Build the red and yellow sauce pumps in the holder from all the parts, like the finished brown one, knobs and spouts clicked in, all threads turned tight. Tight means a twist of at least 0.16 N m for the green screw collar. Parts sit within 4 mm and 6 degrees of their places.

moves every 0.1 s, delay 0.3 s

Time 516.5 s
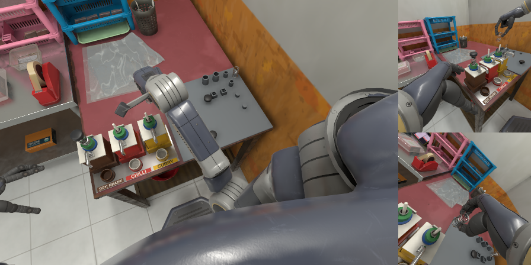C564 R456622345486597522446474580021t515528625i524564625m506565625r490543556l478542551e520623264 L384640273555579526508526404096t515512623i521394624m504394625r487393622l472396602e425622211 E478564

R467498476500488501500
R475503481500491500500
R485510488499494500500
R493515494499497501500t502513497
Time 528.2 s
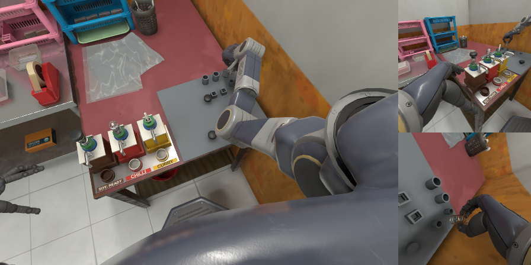C564 R536660413529592526435499576021t515527624i524563625m506563625r491540559l479539553e525610308 L384640273555579526508526404096t515512623i521394624m504394625r487393622l472396602e425622210 E478564

R464480465500494500500e494510471
R464480464499494500500
R464481464499494500500r500502499l500501500
R464481465499494500500
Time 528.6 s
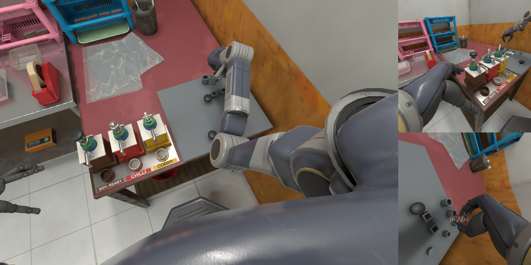C564 R519651398527592529428499570021t515527624i524563625m506563626r490541557l479541551e521617293 L384640273555579526508526404096t515512623i521394624m504394625r487393622l472396602e425622210 E478564

R464480465499494500500
R464480465499494501500
R465481465499494501500
R464480465499494500500e497501488
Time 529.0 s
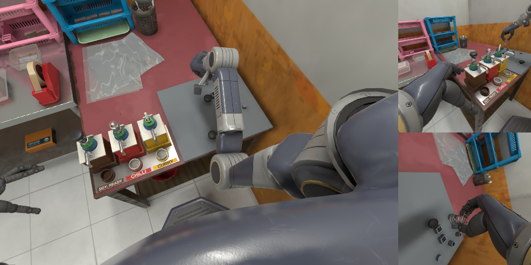C564 R503643382525592531422500563021t515527624i524563625m506563626r490543556l478542551e521621282 L384640273555579526508526404096t515512623i521394624m504394625r487393622l472396602e425622210 E478564

R464480465500494500500e495500490
R464480465500493500500e495500492
R465480465499494500500e493498494
R465480465499494500500e490497495
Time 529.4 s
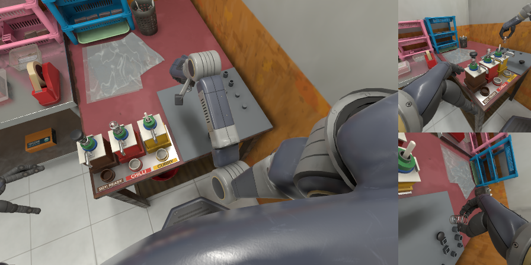C564 R486634367522592533417500555021t515527624i524563625m506563626r490543556l478542551e522622275 L384640273555579526508526404096t515512623i521394624m504394625r487393622l472396602e425622210 E478564

R465480465500494500500
R466481466500494500500
R468482468499494500500
R474488474499495500500
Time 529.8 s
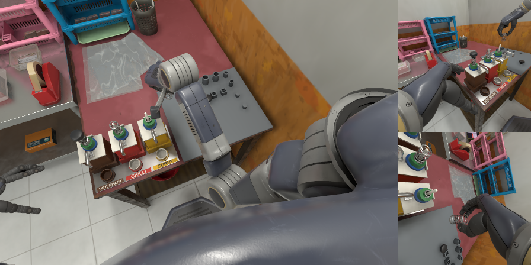C564 R470625351519592535412500547021t515527624i524563625m506563626r490543556l478542551e519622272 L384640273555579526508526404096t515512623i521394624m504394625r487393622l472396602e425622210 E478564

R480496480500496501500
R488507487
R495514493
R498511496500499500500
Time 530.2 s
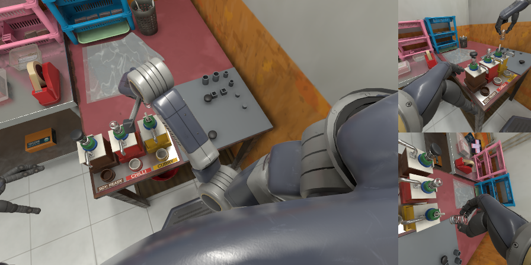C564 R457619339516592536408500540021t515527624i524563625m506563626r490543556l478542551e514620271 L384640273555579526508526404096t515512623i521394624m504394625r487393622l472396602e426622211 E478564

hold
hold
hold
hold
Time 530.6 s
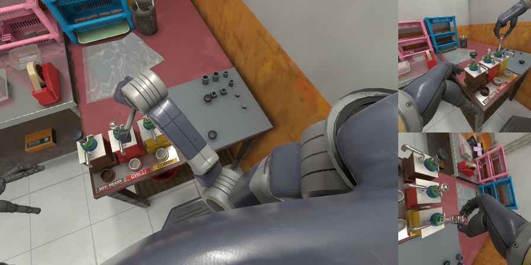C564 R453623336515592536408500538021t515527624i524563625m506563626r490543556l478542551e516621269 L384640273555579526508526404096t515512623i521394624m504394625r487393622l472396602e426622211 E478564

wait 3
R502500500
hold
hold
Rt500513497i499493498
hold
R502500499
R502503498t500511497i499494498m500494498
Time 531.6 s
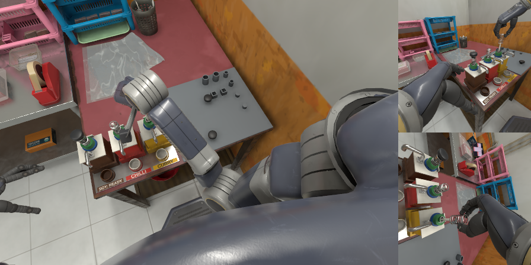C564 R454623336515592536408500538021t515527624i524563625m506563626r490543556l478542551e517621269 L384640273555579526508526404096t515512623i521394624m504394625r487393622l472396602e426622211 E478564

R502506498t500510498m500495498
R502510499500501500500i499495499
R501512499t501509498
R501513499
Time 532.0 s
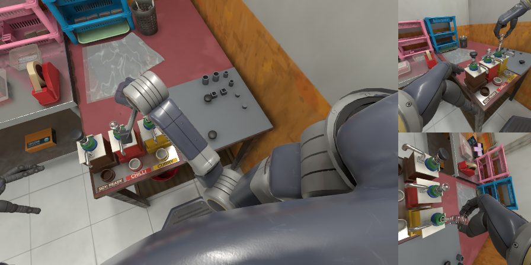C564 R454624335515592536408500538021t514527624i524563625m507563626r490543556l478542551e517621269 L384640273555579526508526404096t515512623i521394624m504394625r487393622l472396602e426622211 E478564

R501514499
R501514499
R502513499
R502508500
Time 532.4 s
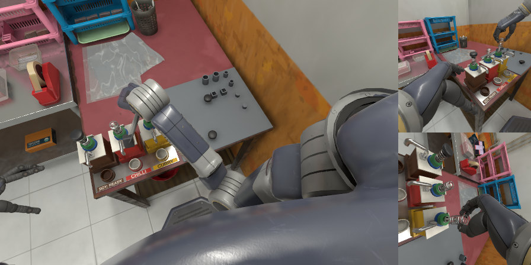C564 R454630335515592536408500539021t514527625i524563626m507563626r490543556l478542551e521623268 L384640273555579526508526404096t515512623i521394624m504394625r487393622l472396602e426622211 E478564

R501504500i499496499m500496499r500500501
R501503499t502509498
R501503499
R501504499l501500501
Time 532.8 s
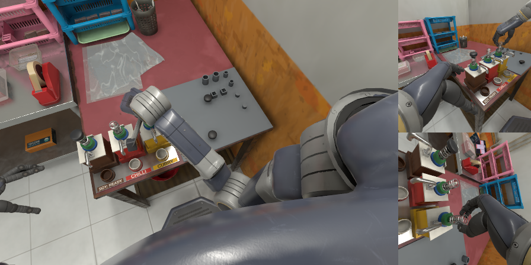C564 R454635335515592536408500539021t514527625i524563626m507563626r490543556l478542551e524624267 L384640273555579526508526404096t515512623i521394624m504394625r487393622l472396602e425622211 E478564

R502505499499500501500
R502505499
R501502500
R501502500
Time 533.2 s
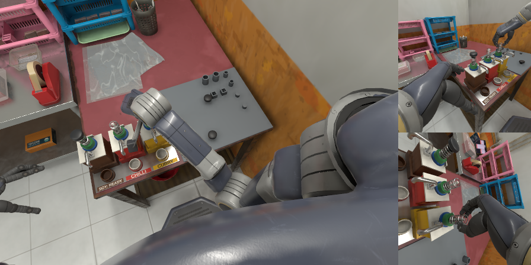C564 R454637335515592536408500539021t515527625i524563626m507563626r490543557l478542552e525624267 L384640273555579526508526404096t515512623i521394624m504394625r487393622l472396602e425622211 E478564

R501502499
R501502499
hold
hold
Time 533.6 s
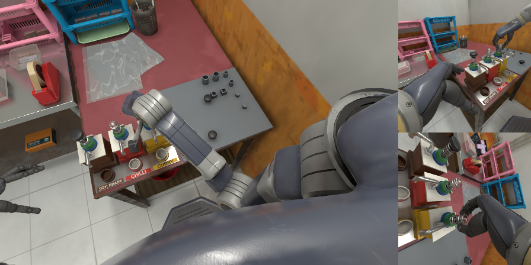C564 R454638335515592535408500539021t515527625i524563626m507563626r490543557l479542552e525624267 L384640273555579526508526404096t515512623i521394624m504394625r487393622l472396602e426622211 E478564

hold
hold
Rt500504499i500498499m500498499
R502500499t501500500i500500501m500499500
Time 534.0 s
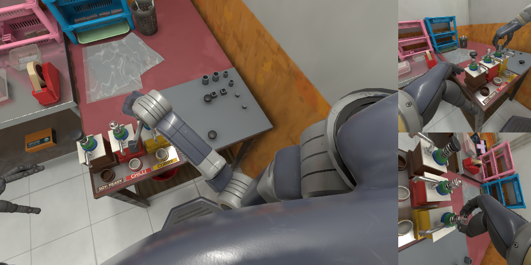C564 R453638335514592535408500539021t515527625i524563626m507563626r490543557l479542552e525624267 L384640273555579526508526404096t515512623i521394624m504394625r487393622l472396602e425622211 E478564

Rt500499500i500502500m500502500
R502497499t500497500i500503500m500503500
R502490499t500496500i500504500m500504500
R502481499500500501500t500493500i500509500m500509500r500500502l500499502
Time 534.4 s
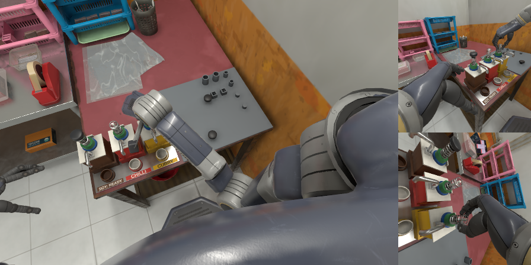C564 R454638335515592535408500539023t515525625i524564626m507563626r490543557l479542552e526624267 L384640273555579526508526404096t515512623i521394624m504394625r487393622l472396602e425622211 E478564

R505475500499501501500t501486500i500516500m500516500r500498503l500498504e486496501
R511473500498502501500t501487500i500516499m500517499r500499503l500500503e486495501
R521480500497505501500r500497504l500499505
R531490501495507502500m499505499r500498504
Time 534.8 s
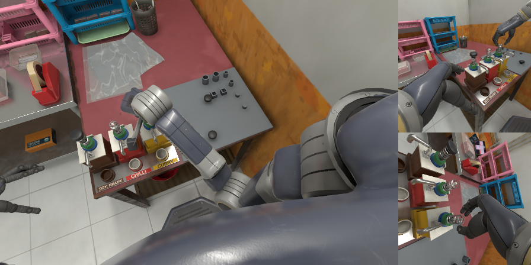C564 R454633335514593535408499539035t514520625i524571626m507570626r490543558l479541553e524624267 L384640273555579526508526404096t515512623i521394624m504394625r487393622l472396602e425622211 E478564

R538503502494509503500t500499500l501498503
R541515502494510504500r500500502l500500501
R540525501493510504500r500500502l500500501
R538531501494510503500l500500501
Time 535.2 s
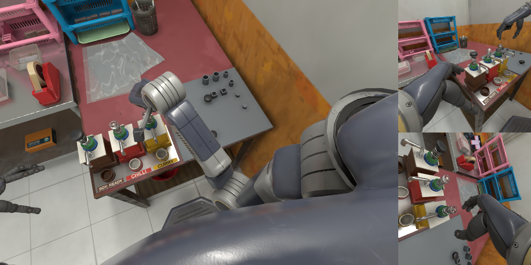C564 R464626335514595528412499547060t515509625i524584625m506585625r490539563l478540558e523623267 L384640273555579526508526404096t515512623i521394624m504394625r487393622l472396602e426622211 E478564

R538534502495509503500r500501501
R538534501494509504500r500501501
R538534501494509505500
R538534501495509505500
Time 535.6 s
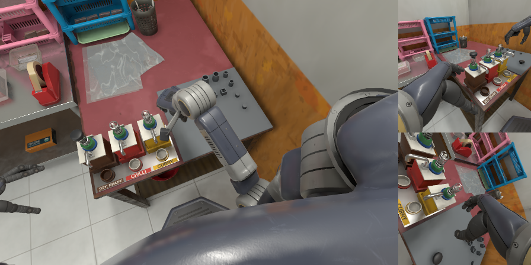C564 R481639336512598517420500560060t515509625i524584625m506585625r490539565l478539559e538626264 L384640273555579526508526404096t515512623i521394624m504394625r487393622l472396602e425622211 E478564

R538534501496509504500
R537533501496509504500e533491486
R535532501496509505500e528491488
R531531500496507504500e521491489
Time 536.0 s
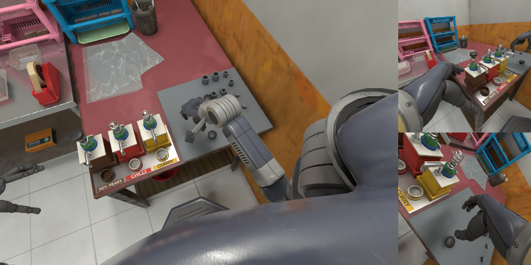C564 R500656336506600506430500571060t515509625i524584625m506585625r490540566l478539560e561624256 L384640273555579526508526404096t515512623i521394624m504394625r487393622l472396602e425622211 E478564

R522526500498505503500
R513520500499503502500
R506511499
R502503500
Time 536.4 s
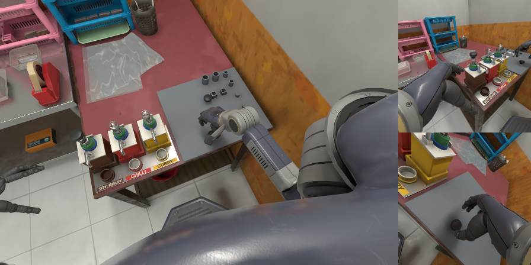C564 R512668337501600500438501578060t515509625i524584625m506585625r490540566l478539560e569621252 L384640274555579526508526404096t515512623i521394624m504394625r487393622l472396602e425622211 E478564

hold
R501500499
hold
hold
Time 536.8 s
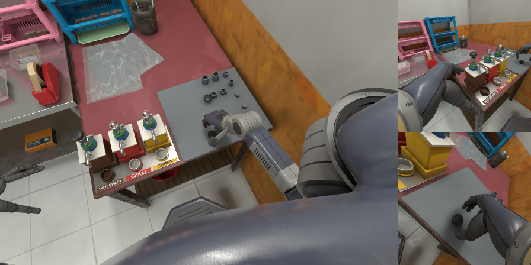C564 R514673337500600500439500579060t515509625i524584625m506585625r490540566l478539560e571620251 L384640274555579526508526404096t515512623i521394624m504394625r487393622l472396602e425622211 E478564

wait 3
R499499499
hold
hold
R501500499
hold
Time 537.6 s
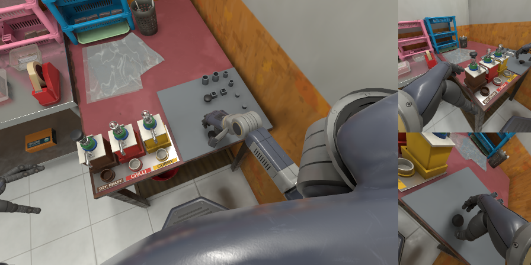C564 R513673337500600500439500579060t515509625i524584625m506585625r490540566l478539560e571620251 L384640274555579526508526404096t515512623i521394624m504394625r487393622l472396602e425622211 E478564

R501501499t500503499i500495500m500496500
R501507500t500504499m500495500
R501513501t500504500i500495500
R501513501t500505500i500495500m500495500
R501512500i500495500m500495500
R501508499501501500500t500504500i500495500
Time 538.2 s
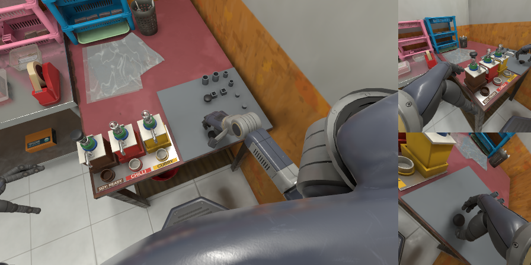C564 R514675337500600500439500579053t515512624i524580625m506581625r490540566l478539560e571620251 L384640274555579526508526404096t515512623i521394624m504394625r487393622l472396602e425622211 E478564

R501504499t500504500i500495500m500496500
R501502499500500500500t500504500i500495500m500496500
Rt500504500i500495500m500496500
Rt500504500i500496500m500496500
